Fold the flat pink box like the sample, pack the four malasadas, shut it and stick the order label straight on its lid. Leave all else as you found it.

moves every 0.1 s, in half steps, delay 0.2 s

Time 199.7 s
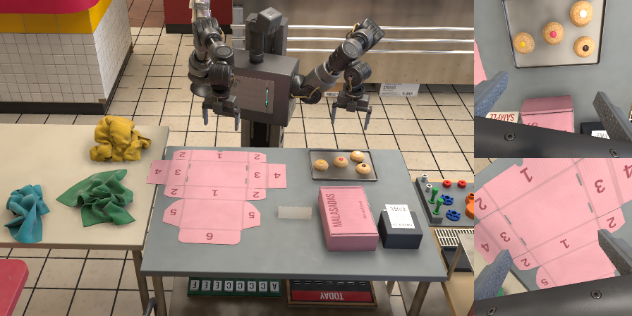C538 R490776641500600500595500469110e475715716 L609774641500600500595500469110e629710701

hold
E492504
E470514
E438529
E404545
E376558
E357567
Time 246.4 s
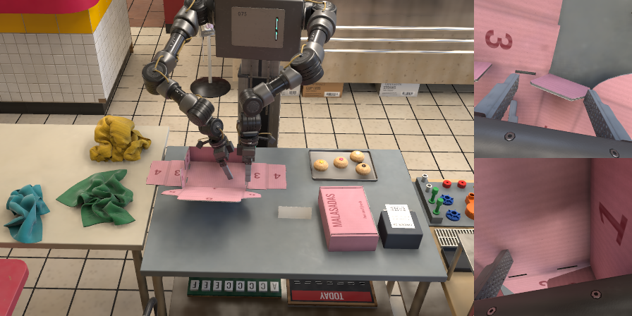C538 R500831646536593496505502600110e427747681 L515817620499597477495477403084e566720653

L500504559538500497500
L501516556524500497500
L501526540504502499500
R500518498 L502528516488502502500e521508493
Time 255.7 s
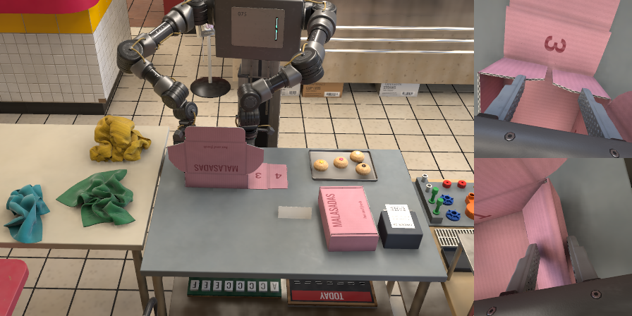C538 R459821638505590457400508505036e402729690 L515815636500600500495500400068e567719653

R480520499501500510464
R480510501502502498500
R484504500500500488500
R488504500500500484500e463496527
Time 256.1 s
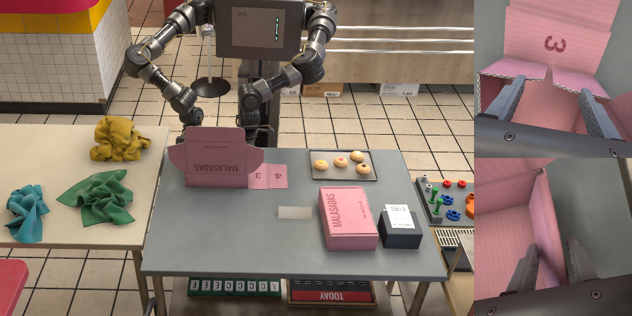C538 R457826638495590457400496504036e409731685 L515815636500600500495500400068e567719653

R488502500500500486500
R492504499500500498500
R494504499500500512500
R496504499500500516500
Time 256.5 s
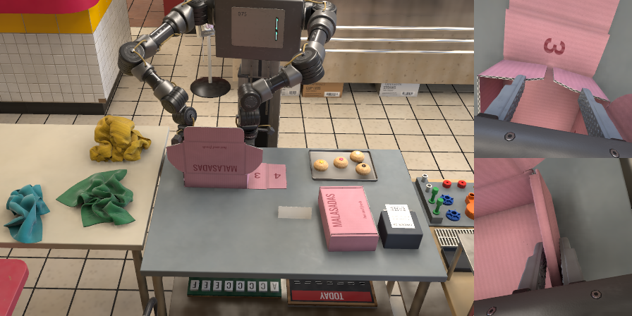C538 R456826638504590457400507504018e403730690 L515815636500600500495500400068e567719653

R496504499
hold
hold
hold
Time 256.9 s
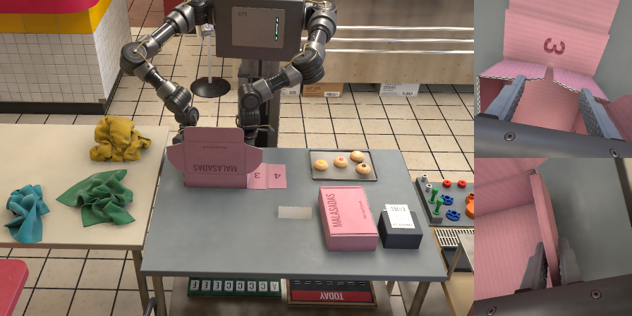C538 R456826638500590457400502504015e405730688 L515815636500600500495500400068e567719653

hold
hold
R502508500502500500500
hold
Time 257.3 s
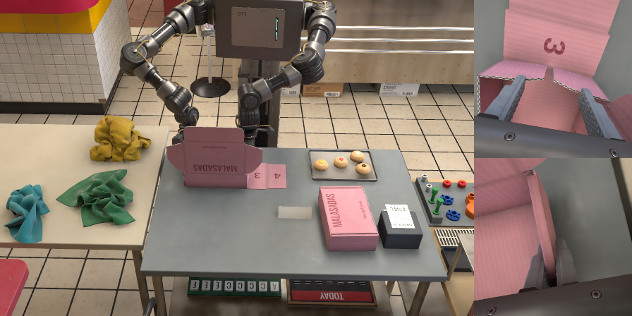C538 R455825638498590457400500504009e406730688 L515815636500600500495500400068e567719653

hold
R502518500
R500528502502500502500
R500540502
R500548502502500502500
R498544502
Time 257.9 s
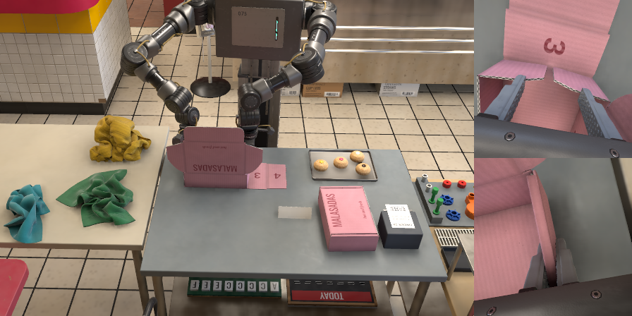C538 R455826638498590457400499504009e406730687 L515815636500600500495500400068e567719653

hold
hold
hold
R500524502502500500500 L504484501
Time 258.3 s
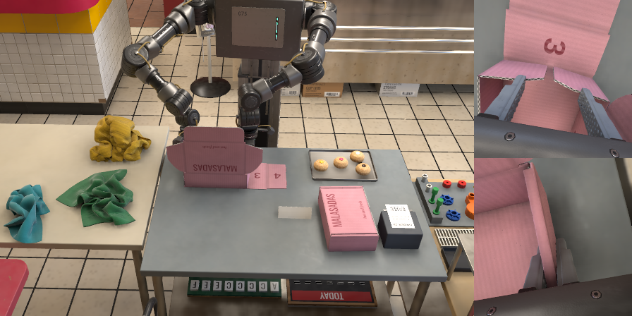C538 R455828638497590457400499504010e407732688 L515815636500600500495500400068e567719653

R502518502502500498500 L508458503502504500460
L514450500500514500460
L523464503500526500460
L527482507500536500460
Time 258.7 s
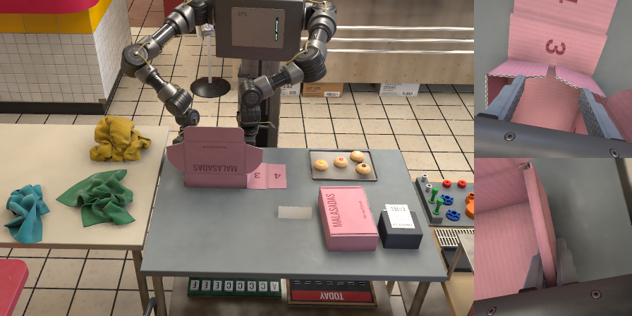C538 R455828638498590457400500505009e406732688 L516810637500600501493501400068e569717652

L529492504502540500460
L531498506502542500468
L535500507502542500500
L535500507500542502500
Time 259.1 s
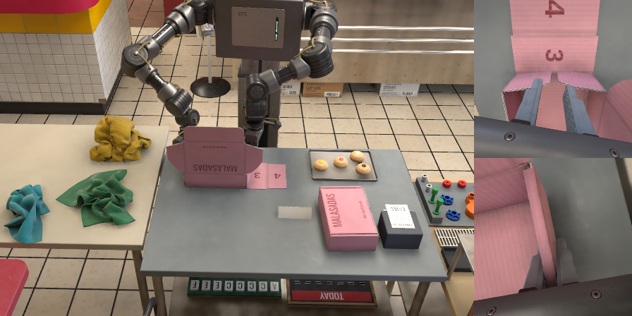C538 R455828638498590457400500505009e406732688 L522806638500600501470501405028e574712651

L535500505500542502500e536482495
L535502505500542500500e532480496
L537502503502542500500
L534502502502542500500
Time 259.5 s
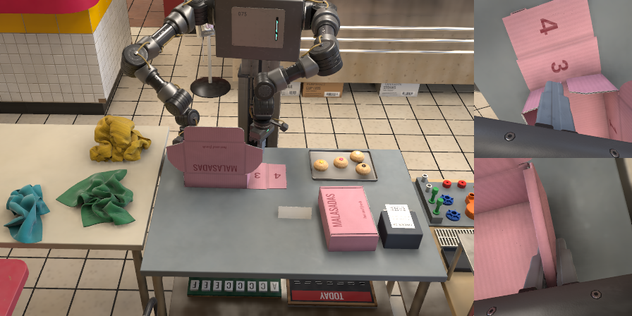C538 R455828638498590457400500505009e406732688 L529806640499600501444500417000e582709650

L536502499502542500500
L536502497500542500500
L540504495500540500500
L539504491500540500500
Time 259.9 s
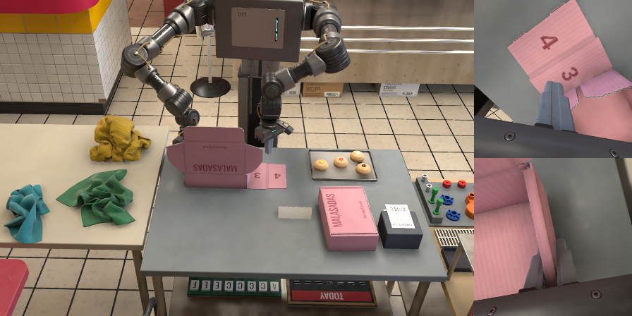C538 R455828638498590457400500505009e406732688 L536806641500600502422501437000e587706649

L541506489502542500500
L543506486502542500500
L542506484502542502500e529486502
L540508483500542502500
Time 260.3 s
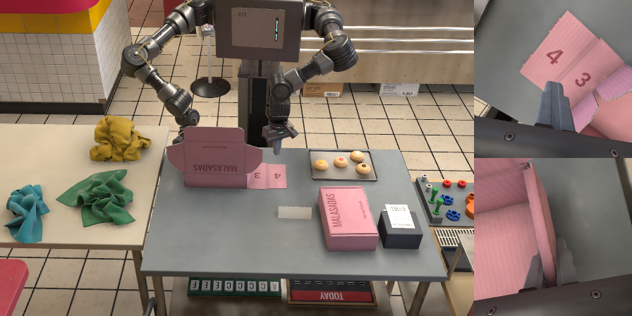C538 R455828638498590457400500505009e406732688 L544806640500600502408501462000e593704650

L536510483500542502500
L532516486500542500500
L532522484500540500500
L530542484500532500500
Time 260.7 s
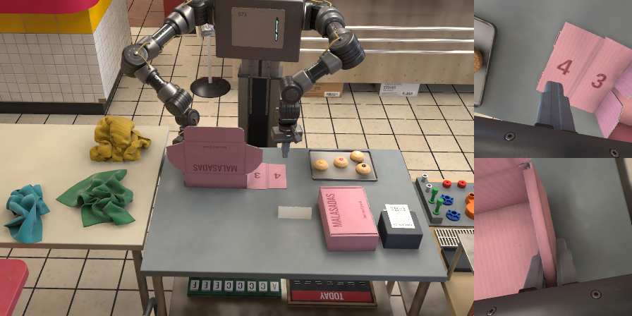C538 R455828638498590457400500505009e406732688 L552808637500600502401500490000e599702650

L530564486500522500500e516556500
L521574489e510566497
L509570495
L502544498500500500500
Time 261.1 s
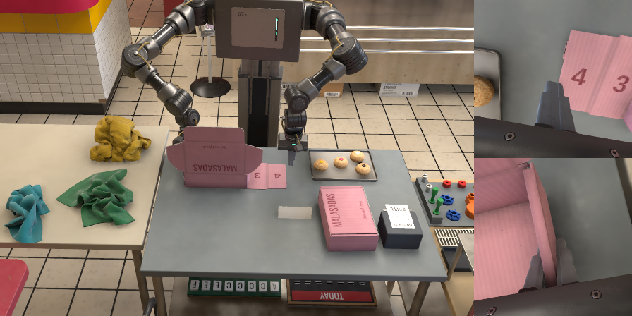C538 R455828638498590457400500505009e406732688 L558817634500600502400500510000e602707650

hold
L499502496
hold
hold
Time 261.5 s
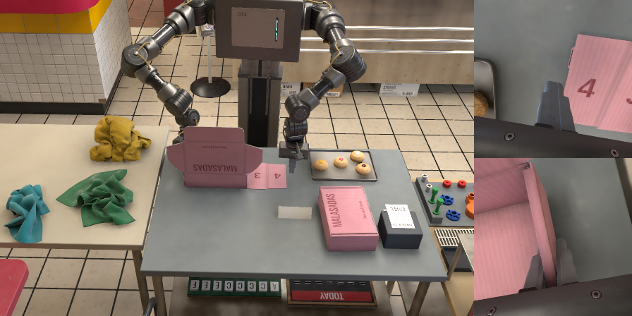C538 R455828638498590457400500505009e406732688 L559824634500600502401500510000e602715650

hold
hold
L498500500
L498498500
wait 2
L500502498
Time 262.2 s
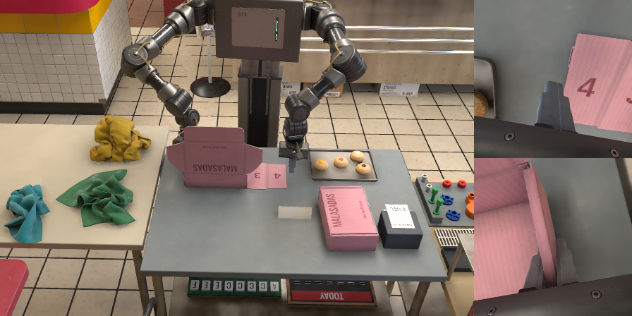C538 R455828638498590457400500505009e406732688 L558824634500600502401500510000e602715650

hold
L500510498
L498528498
L498540498
L498542498
L498534498e496534503
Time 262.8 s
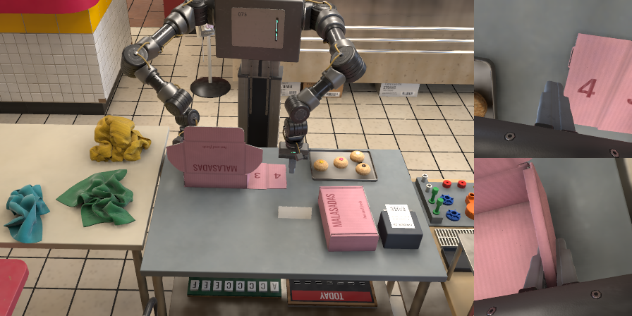C538 R455828638498590457400500505009e406732688 L558826634500600502400500510000e602716650

L496524499e503532504
L494514499e504524503
L490506497
L486506500
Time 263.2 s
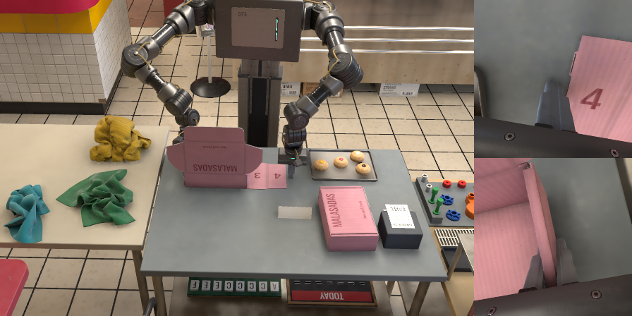C538 R455828638498590457400500505009e406732688 L558832635500600502400500510000e601723650

L482506498
L484504500494500503500
L486500500481500509500
L494496499470500514500
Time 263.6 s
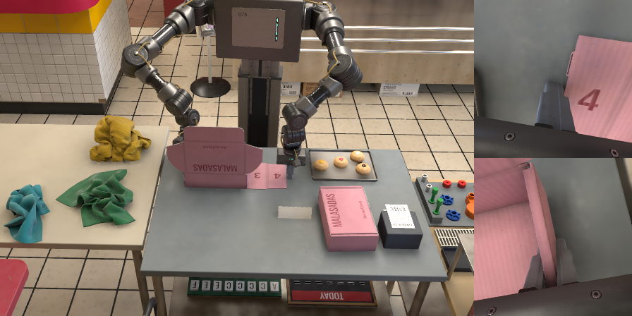C538 R455828638498590457400500505009e406732688 L557832635501600502400501510000e600724650

L496492499469500522500
L494488499472498530500
L492486497474496534500
L492482497478494535500
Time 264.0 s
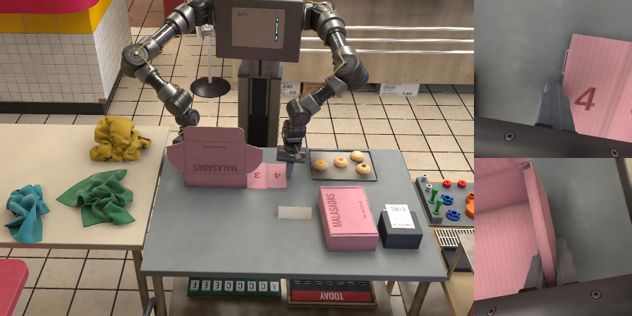C538 R455828638498590457400500504009e406732688 L556832635493599485401494510000e608724651

L492480499482494535500
L490476499487494538500e584518537
L488472500491492538500
L484464498493490537500
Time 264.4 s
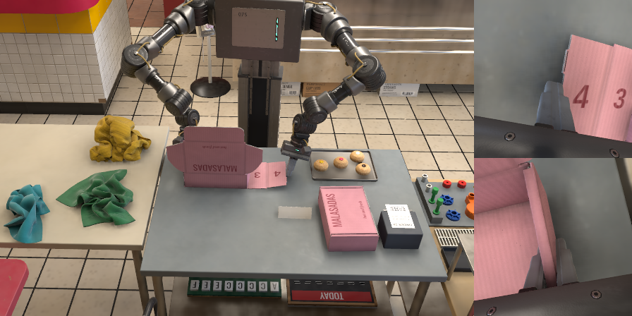C538 R455828638498590457400500504009e406732688 L555828634472591470404473509000e626727657

L476456499495490535500
L468446500496492529500
L460442499499496520500
L453444498500498512500
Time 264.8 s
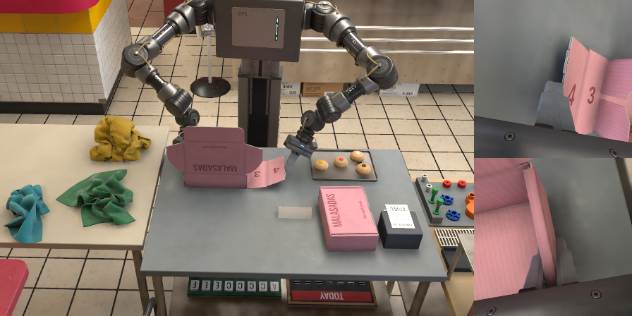C538 R455828638498590457400499504009e406732688 L552821635453580462413451505000e639731664

L447448495e471470476
L453458494
L471478494
hold
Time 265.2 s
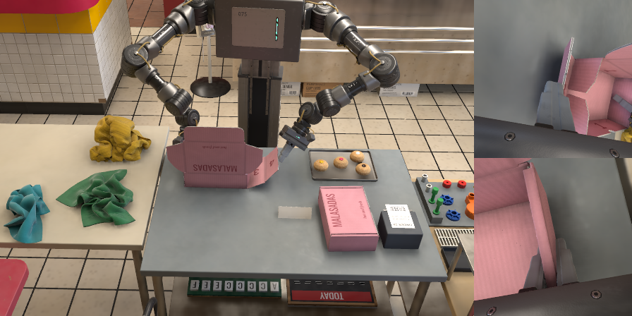C538 R455828638498590457400499505009e406732688 L544810635446574460419442504000e639728663

hold
hold
hold
L467488498500500500540
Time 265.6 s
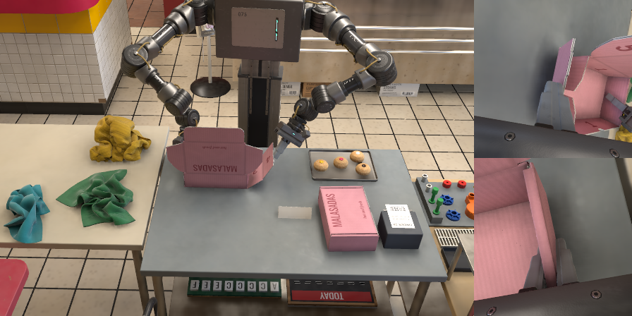C538 R455828638498590457400500505009e406732688 L541807634446574460418442504000e635725661

L437476500500500500540
L412478504500500500540
L409492502500500498540e411496465
L414508503502500500540e410504472
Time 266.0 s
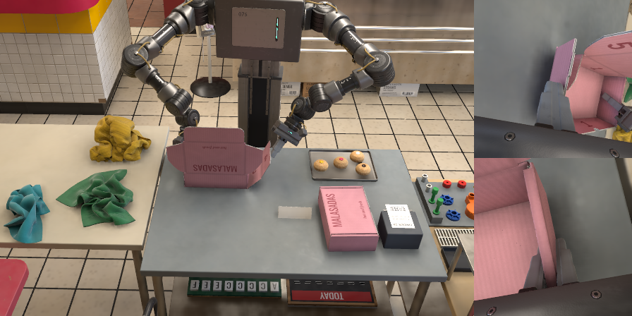C538 R455828638497590457400499505009e406732688 L538805634446574460418442504000e631724659

L422516502500500500533
L430528501500500498500
L436538502499502494506
L454546500500502484500
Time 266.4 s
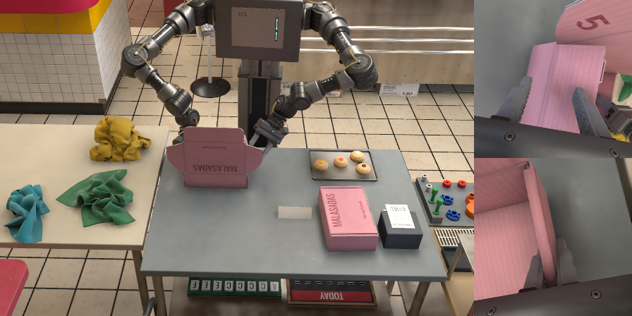C538 R455828638498590457400500505009e406732688 L519805635446574460418443503060e614725653

L472548500500500472492
L488546500499500464500
L496542499499500460484e397486497
L500538498499500460500e394486504
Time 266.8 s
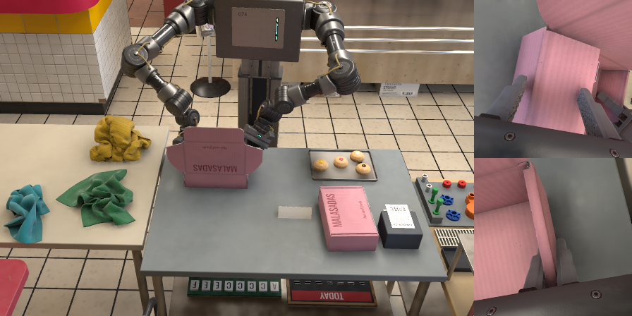C538 R455828638497590457400499505009e406732688 L510812636454579460413451504066e598728651

R502516500 L494538499499500462490
L498538498499500462500
L498538498499502464490
L504540497500502466500
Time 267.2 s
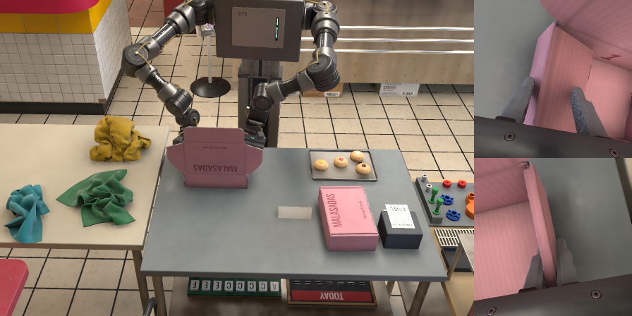C538 R455828638497590457400499505009e406732688 L511818636477588458403477504044e579725651

L506542497500500472500
L512534496502500484500
L516522496501500494490
L516514496503500506465
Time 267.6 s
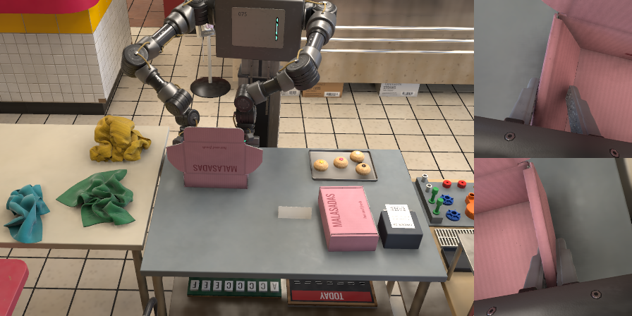C538 R455828638498590457400500505009e406732688 L512824636499590457400501505036e562727656

L512510496502500512500
L512510496502500514500
L510510497502500512500
L508510497502500498500
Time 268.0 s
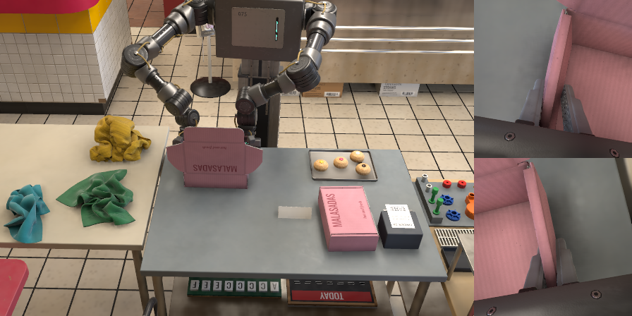C538 R455828638498590457400500505009e406732688 L513825636497590457400498505021e565728655

L508512497502500486500
L506510497502500484500
hold
hold
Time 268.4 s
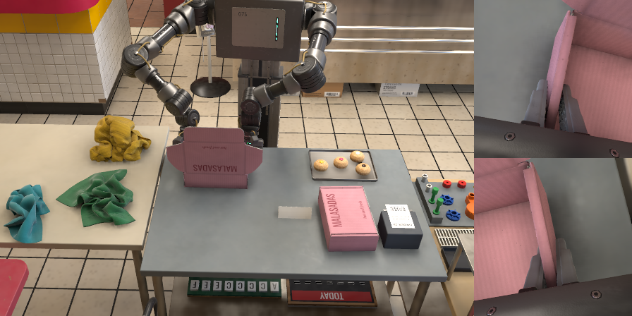C538 R455828638498590457400500505009e406732688 L514825636494590457400496505015e568728654

L508510497
hold
hold
hold
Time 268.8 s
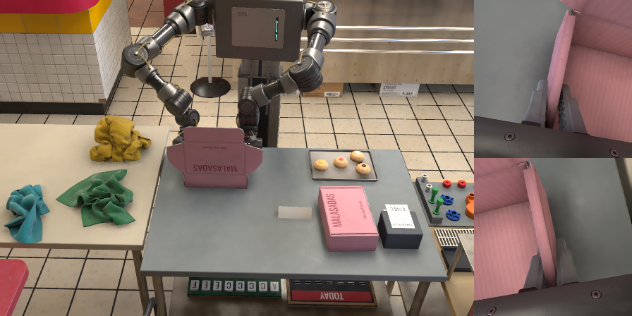C538 R455828638498590457400500505009e406732688 L514825636496590457400498505014e566728654

L505510495
hold
hold
L499504496502500512500
L496502497503500522500
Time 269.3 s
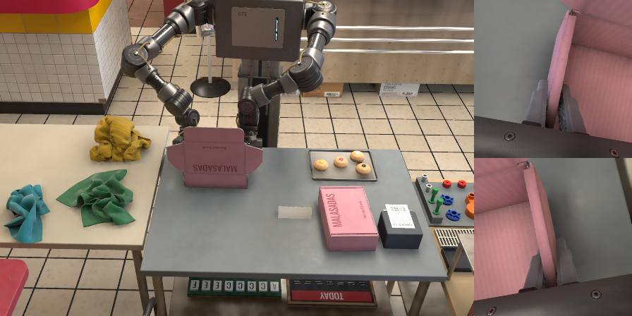C538 R455828638498590457400500505009e406732688 L514825636496590457400498505014e566728654

L497504496501500508500
L501508496500500484500
L501508496500502482500
hold
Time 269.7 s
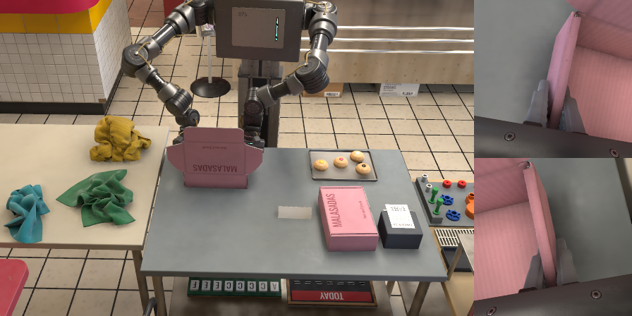C538 R455828638497590457400499505009e406732688 L515825636491590458400492504012e571728653

hold
hold
L499508496
L500518498
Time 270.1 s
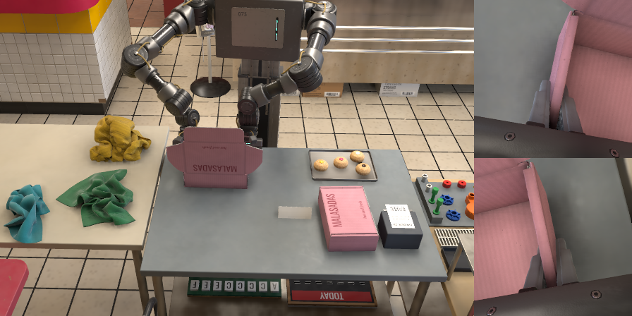C538 R455828638498590457400500505009e406732688 L515825636498590457400500505009e566728655

L500530498502500498500
L502542498
L502552500502500498500
L502548500
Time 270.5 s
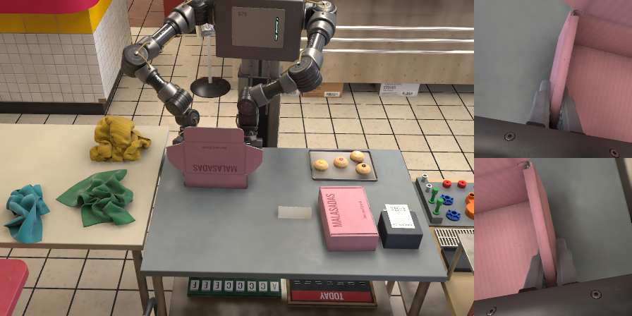C538 R455828638498590457400500505009e406732688 L515825636498590457400501505009e566728655

hold
hold
hold
R502512500 L502522498e494504503
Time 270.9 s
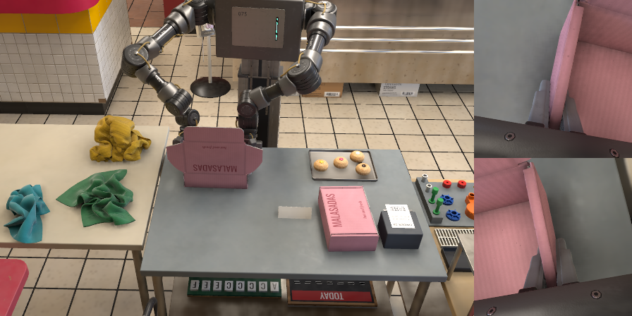C538 R455828638497590457400500505009e406732688 L515829636499590457400501505009e565731655

R502510500 L502514498
R502506500 L502508498
R506502499 L505502495
R525502491 L525502489
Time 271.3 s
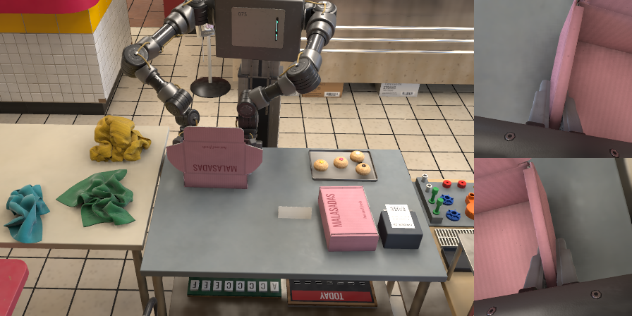C538 R455828638498590457400500505009e406732688 L515829636499590457400501505009e565730655

R548502484 L548502480
R566502477 L565502475
R569502475 L569502473
R567502473 L567502473
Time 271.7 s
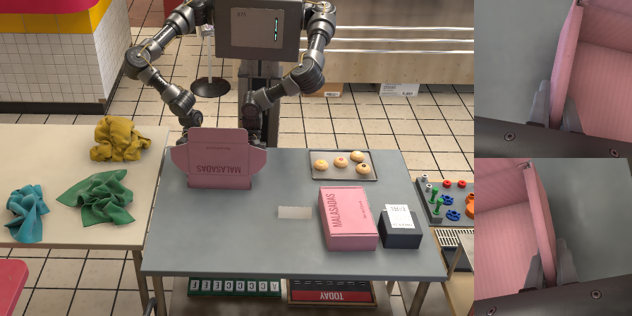C538 R460828636498590457400500505009e410733685 L520829633499590457400501505009e569729654

R565502475e562504468 L565502473
R565502475e565504469 L565502475
R567502475e565502471 L567502473
R565502475 L565502475
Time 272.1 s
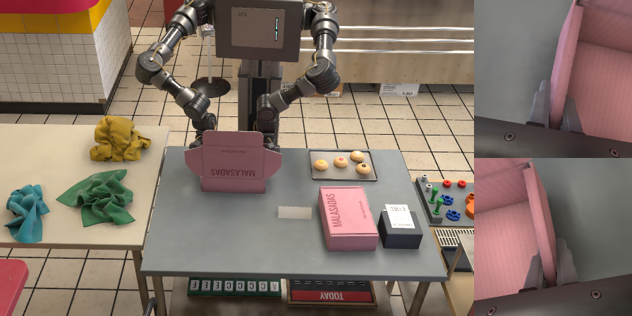C538 R472828632498590457400500505009e421734679 L532829629499590457400501505009e581727651

R556502479500498500517 L556502479500498498517
R533502488 L533502488
hold
R500500500 L500502498
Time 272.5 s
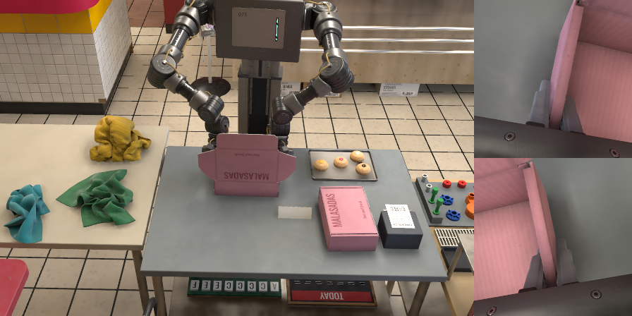C538 R485828626498590457400500505009e434735674 L545829624499590457400501505009e593726650

hold
L500502500500500500500
R502496500 L500494500
R502480500 L500462500e501468496
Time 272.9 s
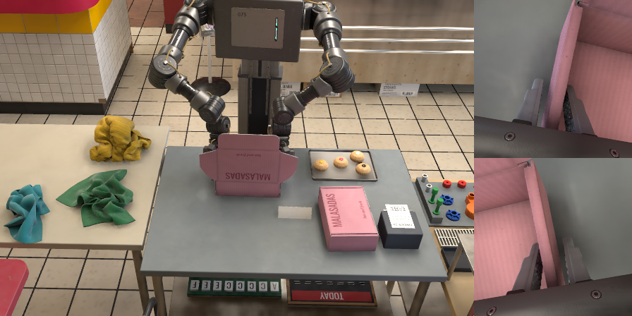C538 R486828626498590457400500504026e435735673 L546829623500590457400502505026e594726650

R500462500 L500424498500500502500e509440495
R498444500 L500402498e517426494
R500440500 L508406501500500502540e524430497
R500436498 L533424506500500502540e542440500
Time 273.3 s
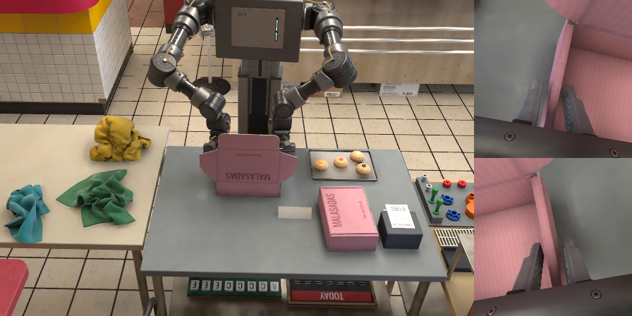C538 R486824626498590457400500504026e435733673 L546819623499591458400501505026e595720650

R500440500 L560446510498500500540
R496444501 L589468515498500500536
R491450505502500500474 L603484519496500501500
R483454508502500498500 L612490520
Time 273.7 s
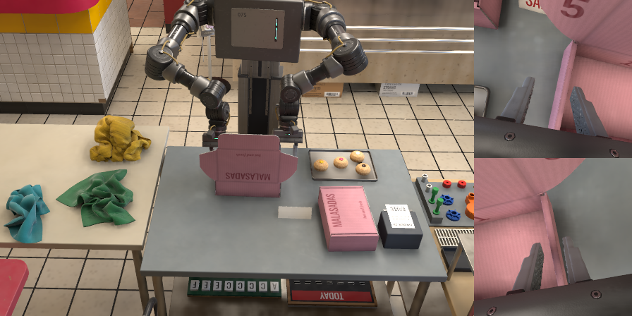C538 R486811626499590457400500504026e433725672 L553805625498590457400500505054e603708650

R476456513503498496500 L610492522496500501500e614494536
R464460517505498493500 L612492522e617492545
R458462520507498491500 L610492520496500501500e625506558
R456464522507498491500 L610492520496500499500e626520572
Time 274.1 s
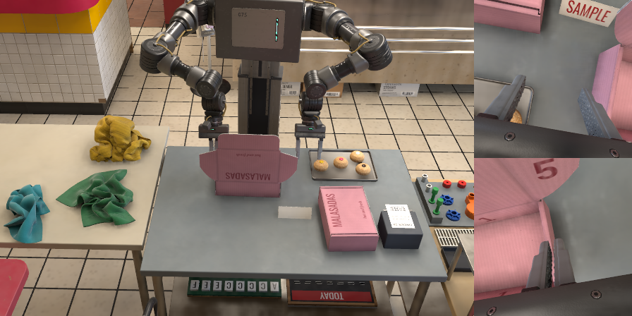C538 R482802628501591459400502503000e428719673 L575803629497589455400500505068e625705655

R456464522505496493500 L612492522
R457464524505496493500 L612492522496500501500
R454464522505498491500 L610494520
R453464522507498491500 L608506522496500501500
